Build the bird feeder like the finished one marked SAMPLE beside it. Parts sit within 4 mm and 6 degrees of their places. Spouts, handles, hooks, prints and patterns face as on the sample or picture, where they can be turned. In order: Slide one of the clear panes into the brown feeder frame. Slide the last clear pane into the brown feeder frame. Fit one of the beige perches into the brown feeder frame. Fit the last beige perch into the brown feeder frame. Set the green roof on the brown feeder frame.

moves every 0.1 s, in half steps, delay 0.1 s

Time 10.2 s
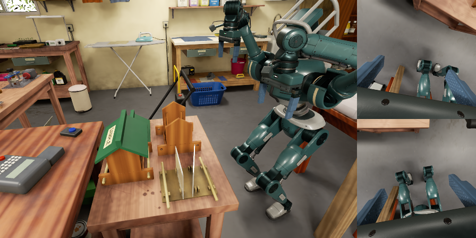C531 R557561490500600500464500593110e587521558 L577580393501600500463500593110e650543390

hold
B503502496
B509507487
B519514474
B529520461
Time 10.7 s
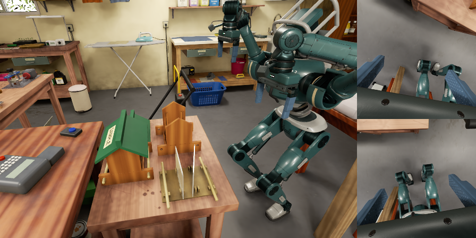C531 R555561491500600500467500594110e587521557 L573580393501600500466500594110e647543389

B537525450
B542528442
B546530437
B547531436
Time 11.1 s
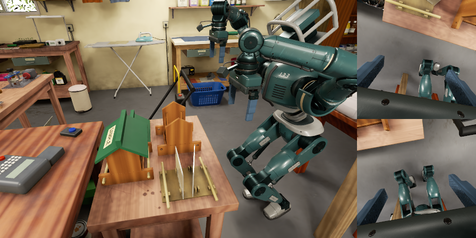C531 R542561491500600500481500598110e584521553 L544580392501600500481500598110e620543377

B547531436
B543529440
B538526447
B531521457
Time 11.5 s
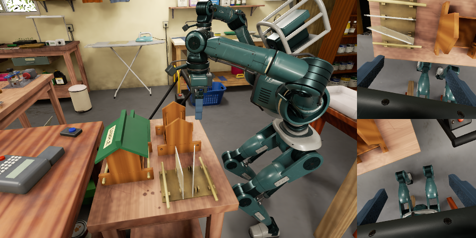C531 R526561494500600500500500600110e579521547 L510581396501600500499500600110e581543368

B523516468
B514509480
hold
hold
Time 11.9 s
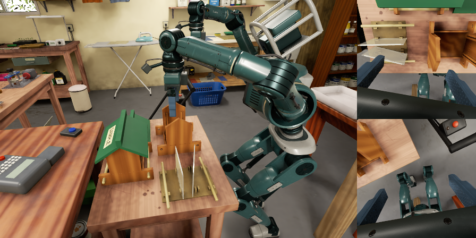C531 R519561497500600500509500600110e576521545 L495581401501600500508500600110e560543367

hold
hold
hold
hold
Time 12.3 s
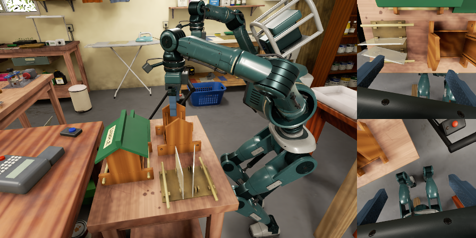C531 R520561497500600500508500600110e576521545 L496580401501600500508500600110e560543367

L502502499500496500460
L503506496500492500460
L504510491502488499460
L507512487502482499460
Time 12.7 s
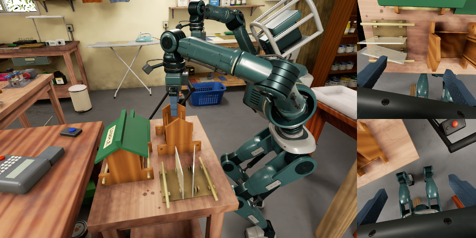C531 R520561497500600500508500600110e576521545 L496581400501600500502500600092e560544366

L510516485501474497460
L511520483501470497460
L510524481503468496460
L512526480504464498465
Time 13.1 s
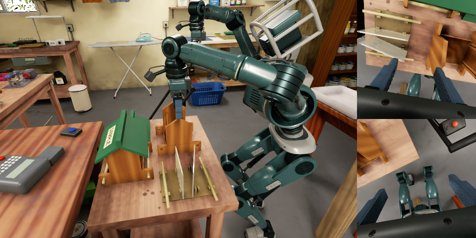C531 R520561497500600500508500600110e576521545 L498585397502600501484499599060e562545363

L514524479504464498500
L514524479503464496500e517506482
L512524480503464496500e517506484
L512524480503464496500e514518479
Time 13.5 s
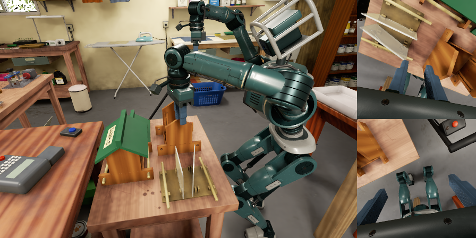C531 R520561497500600500508500600110e576521545 L501591392504600505455498589030e566548358

L513524477503464496500e511530474
L511524478501464497500
L512526480501464497500
L512524480503464496500
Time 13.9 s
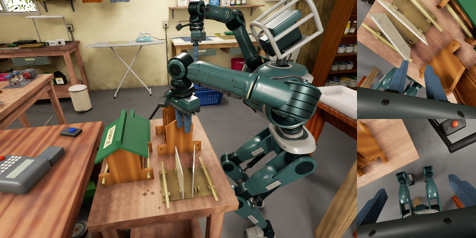C531 R520561497500600500508500600110e576521545 L503596388505600506435498576030e568552354

L514524479504464498500e515532476
L512524480502464499500e515534476
L511524478503464496500
L512524480503466496500
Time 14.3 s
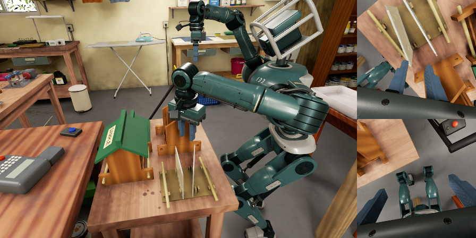C531 R520561497500600500508500600110e576521545 L506601383504599510415498553030e572559348

L512526480503466496500
L511524478501464497500e517530482
L511522478501466497500
L510522481504468498500
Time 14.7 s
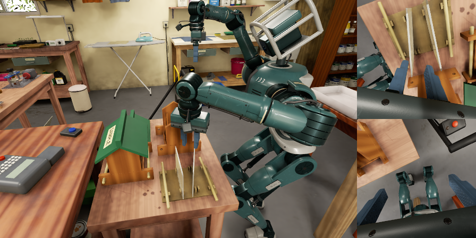C531 R520561497500600500508500600110e576521545 L509607379504599512404500529030e576565344

L510518485504472498500
L507514487501478497500
L504510491499486498500
L503508494500490500500
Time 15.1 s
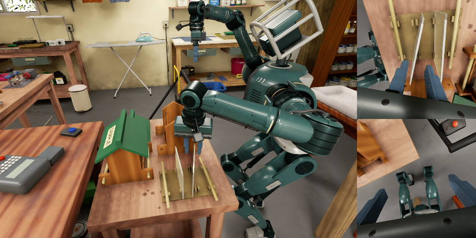C531 R520561497500600500508500600110e576521545 L510610376503599514401501514030e578568342

hold
hold
hold
L500504500
L500512500
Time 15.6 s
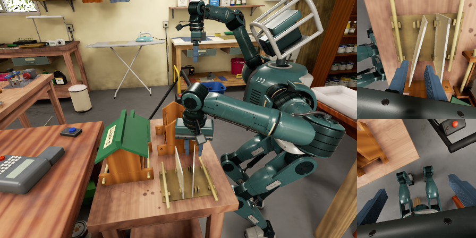C531 R520561497500600500508500600110e576521545 L511610375502599514401501511030e579569342

L500526500e500518496
L502534499
L502538499
L503536501
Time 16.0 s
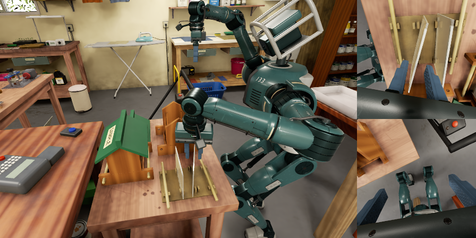C531 R520561497500600500508500600110e576521545 L511615375502599514401501511030e579572341

L502528499499500498500
L500518500
L500508500
hold
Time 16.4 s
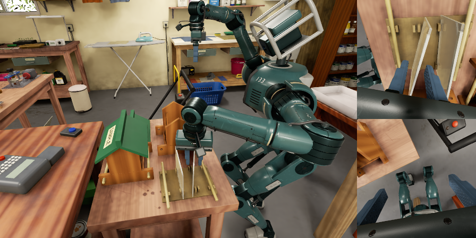C531 R520561497500600500508500600110e576521545 L511621375503599514401502511030e580574341

hold
L500500500500500500470
hold
hold
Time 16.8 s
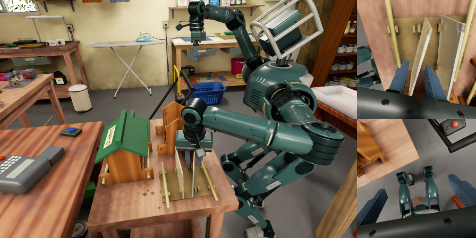C531 R520561497500600500508500600110e576521545 L511622375503599513401502511024e580574341

hold
hold
hold
hold
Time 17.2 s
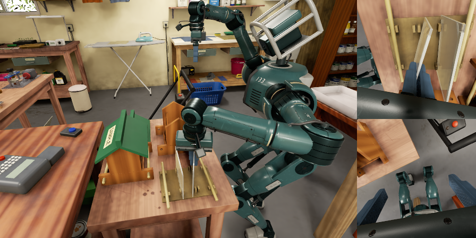C531 R520561497500600500508500600110e576521545 L511622375503599513401502511003e580574341

hold
L500492500
L500484500
L500472500
L499460503
L501448511500498500500
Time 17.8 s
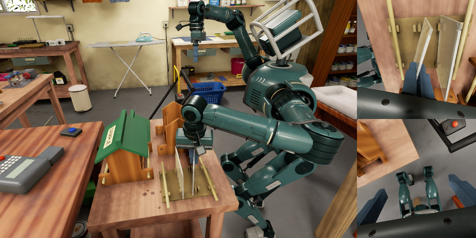C531 R520561497500600500508500600110e576521545 L511619375503599513401502511003e579573341

L504440520
L509434534498496501500
L511432546497494499500e488460516
L515432562497492499500
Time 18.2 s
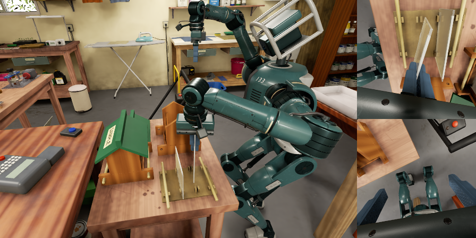C531 R520561497500600500508500600110e576521545 L512606379503599513400502509003e578569342

L516434573496490500500
L518436581496490500500
L518438584497490499500
L510446586498490501500e474444541
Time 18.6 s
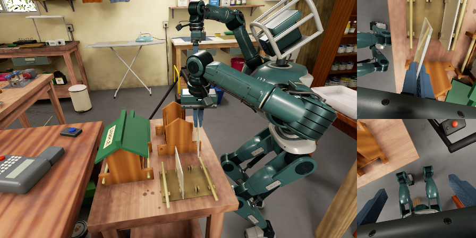C531 R520561497500600500508500600110e576521545 L516592394502599510400502502003e573559348

L499456587498490501500e472440549
L486466589497490499500
L475476593497490499500
L466488593496490502500
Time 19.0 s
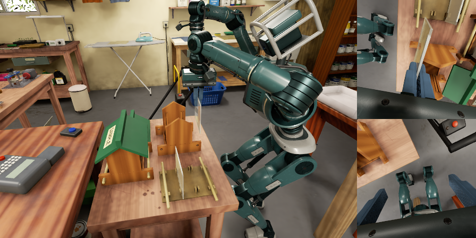C531 R520561497500600500508500600110e576521545 L516582413501600508400502494003e567547358

L461496589496490502500
L465498575498492501500e463474567
L471500561500494500500e472480558
L480500543500494500500
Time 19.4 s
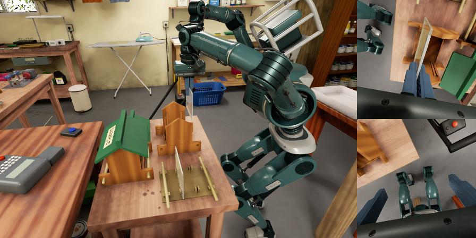C531 R520561497500600500508500600110e576521545 L508581432501600505401502487003e557540374

L486500528
L493500513
hold
hold
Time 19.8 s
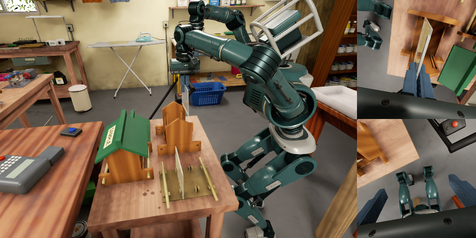C531 R520561497500600500508500600110e576521545 L505581439501600505401502484003e554538380

hold
L500502500
L500508500
L500514500
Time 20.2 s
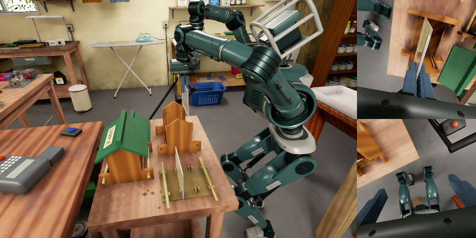C531 R520561497500600500508500600110e576521545 L505581439501600505401501485003e554538380

L501518502500498500500
L501518502
L501516502501500502500
L500512500505500502500
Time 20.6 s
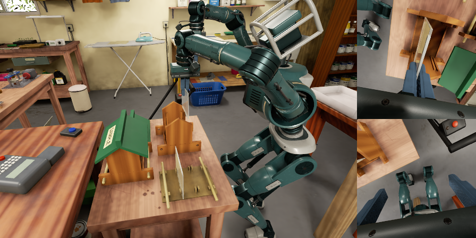C531 R520561497500600500508500600110e576521545 L505585439500600505401501484003e553539379

L501512497508500502500
L502514495510500502500
L501516493510500502500
L501522493507500501500
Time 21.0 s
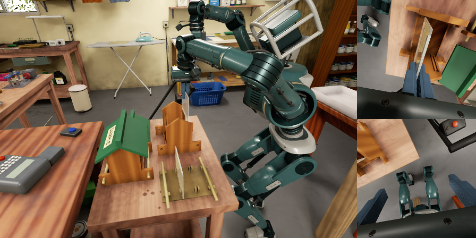C531 R520561497500600500508500600110e576521545 L505589438499599512401501484003e554542374

L501528497
L500538500
L500544500e496510493
L499552498e496512493
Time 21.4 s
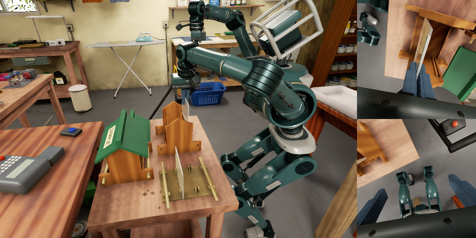C531 R520561497500600500508500600110e576521545 L505595438499599513401501484003e554545372

L499560498e494516492
L500564500
L500560500
L500552500
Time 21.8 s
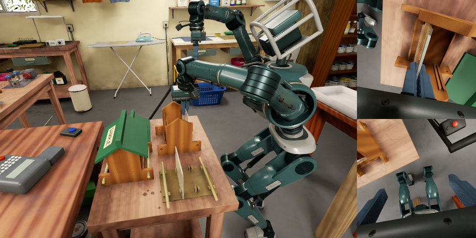C531 R520561497500600500508500600110e576521545 L505609438499599513401501484003e552548371

L500542500
L500528500
L500516500
L500506500
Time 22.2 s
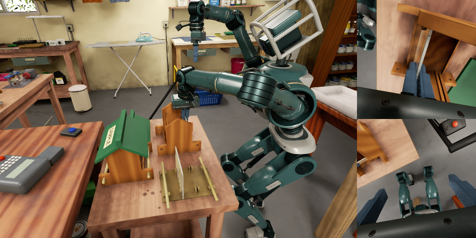C531 R520561497500600500508500600110e576521545 L505617438499599513401501484003e550552370

hold
hold
L500500500500500500527
hold
hold
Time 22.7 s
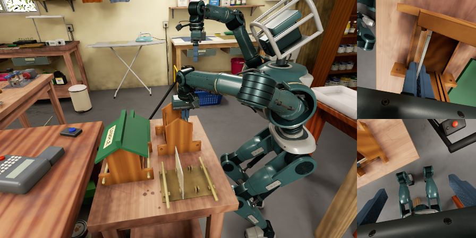C531 R520561497500600500508500600110e576521545 L505617438499599513401501484005e550552370

hold
hold
hold
hold
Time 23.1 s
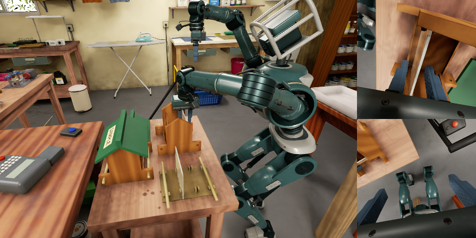C531 R520561497500600500508500600110e576521545 L505617438499599513401501484030e550552370

hold
L500492500
L500482500
L500468500
L500454500e511480503
L500440496e514476504
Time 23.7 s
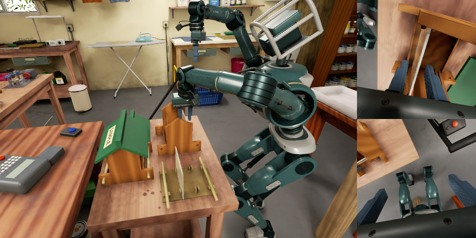C531 R520561497500600500508500600110e576521545 L505612437499599513401501484030e551550370

L499430489e516478500
L497432474e520486491
L495442457e522494481
L494458438e525504471
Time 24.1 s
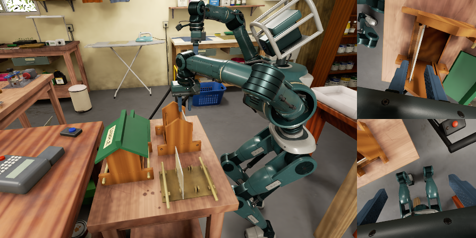C531 R520561498500600500508500600110e576521545 L505598434499599514401501484030e555546368

L492474421e528512463
L490490405e531520456
L490500396e532526453
L490508396e531530456
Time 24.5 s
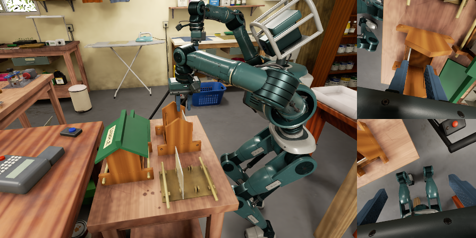C531 R520561497500600500508500600110e576521545 L503593416499599514401501484030e562550359

L489518399
L489528404
L490536405
L490544410500500500500
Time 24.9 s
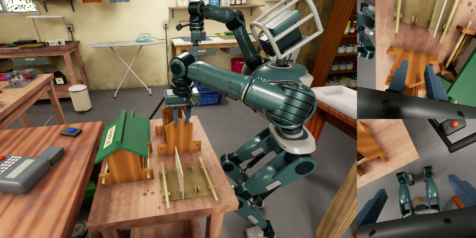C531 R520561497500600500508500600110e576521545 L501598394499599514401501484030e567558351

L491550419
L493546431e516524483
L493536445e512514489
L495524462
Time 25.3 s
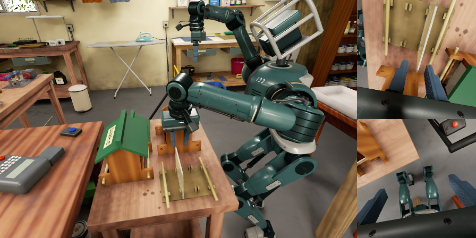C531 R520561497500600500508500600110e576521545 L499607379499599514401501484030e570564347

L498516476
L499508489
hold
L500500500
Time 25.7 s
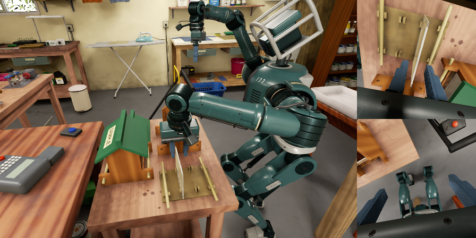C531 R520561497500600500508500600110e576521545 L499610373499599514401501484030e571566346

hold
L500500500
L500506500
L500514500
L500524500
L498532501
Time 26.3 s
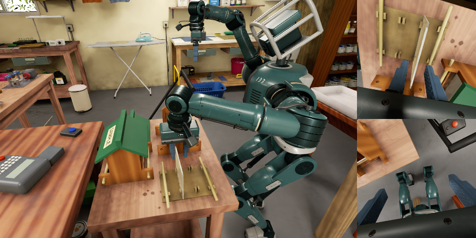C531 R520561497500600500508500600110e576521545 L499612373499599514401501484030e572567346

L498536501500498500500e499522494
L500536500
L500530500
L500518500
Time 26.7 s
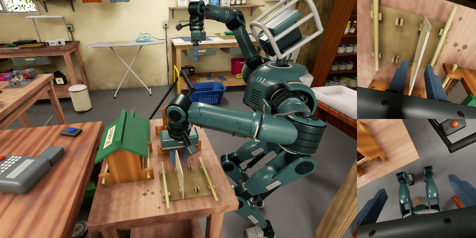C531 R520561497500600500508500600110e576521545 L499619373499599514401501483030e571570345

hold
L499502498
L500502500500500500470
hold
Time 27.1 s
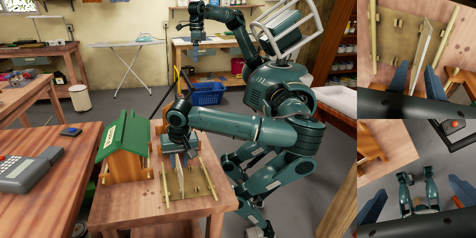C531 R520561497500600500508500600110e576521545 L498621373499599514401501483030e572571345

L500500500
hold
hold
hold
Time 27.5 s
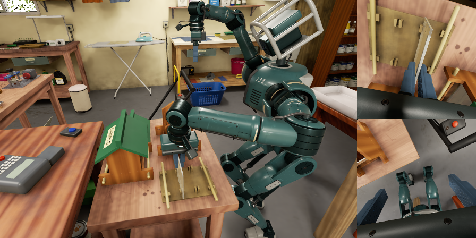C531 R520561497500600500508500600110e576521545 L498622373499599514401501483003e571571345

hold
hold
L500494500
L500486500
L500474500
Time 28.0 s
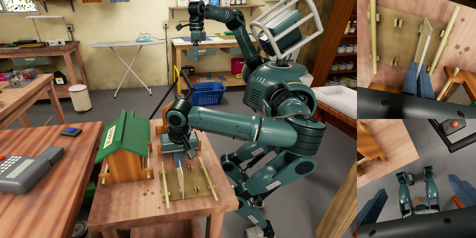C531 R520561497500600500508500600110e576521545 L498620373499599514401501483003e571570345

L498466501
L493456504
L485452510
L474452519
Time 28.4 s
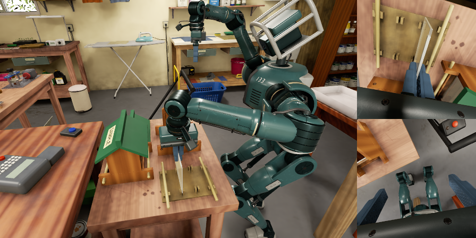C531 R520561497500600500508500600110e576521545 L497613374499599514401501483003e571569346

L465454528497500499500
L458458541
L454462554497500499500e452460551
L456464567
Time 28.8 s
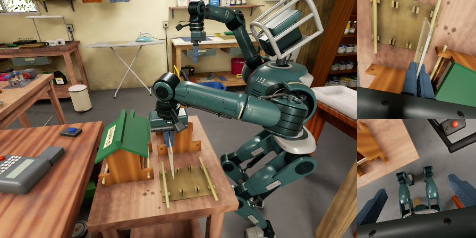C531 R520561497500600500508500600110e576521545 L489604381499599513401502483003e563562352

L462462577496500502500
L470464584496500500500
L477462589
L480462590497500499500
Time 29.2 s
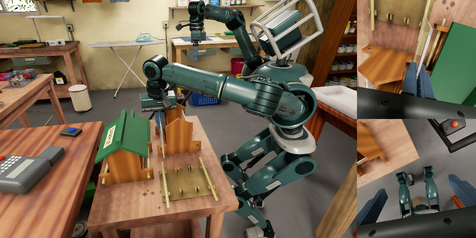C531 R520561497500600500508500600110e576521545 L482596398500600510401501483003e553555364

L483462591496502500500
L489462590
L497464588498500501500
L508466579498500501500e490472553
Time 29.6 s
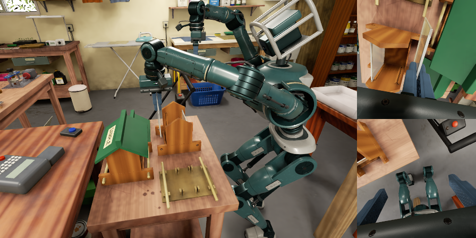C531 R520561497500600500508500600110e576521545 L479587419500600507401501484003e544549381

L516470573497500499500
L523476560
L525482548498500501500
L521488532
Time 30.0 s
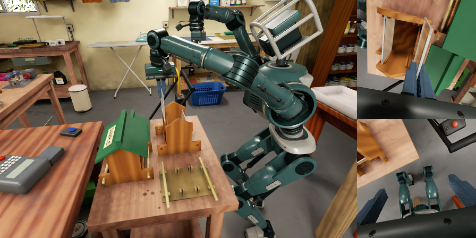C531 R520561498500600500508500600110e576521545 L483583432500600506401501484003e544545388

L516492521
L507496510499500498500
hold
hold
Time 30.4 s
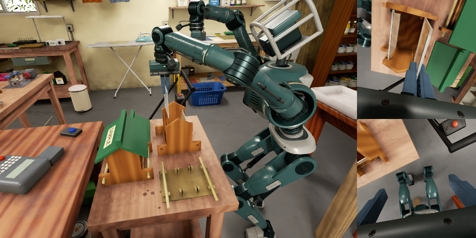C531 R520561497500600500508500600110e576521545 L485581436500600505401501484003e544543390

hold
L500504500
L498508501
L498514501
L501518502
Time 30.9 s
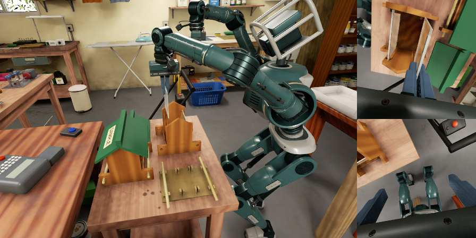C531 R520561497500600500508500600110e576521545 L485582436500600505401501484003e544544389

L501518502
L501514502503500501500
L500512500505500502500
L500512496508500502500
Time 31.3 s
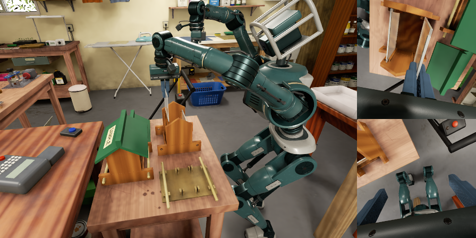C531 R520561497500600500508500600110e576521545 L485586436500600505401501484003e544545388

L501514493510500502500
L501518493510500502500
L502524495507500501500
L501528497
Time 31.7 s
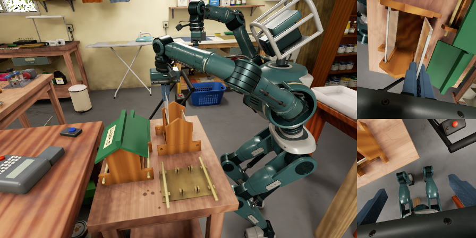C531 R520561497500600500508500600110e576521545 L485589435499599512401501484003e545547383

L500536500
L500544500
L499554498e498514488
L499560498e496516488
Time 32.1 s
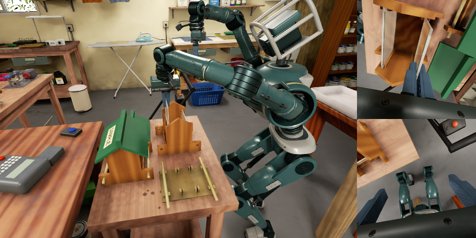C531 R520561497500600500508500600110e576521545 L485597435499599513401501484003e544551380

L500562500e496518488
L500562500
L500554500
L500542500
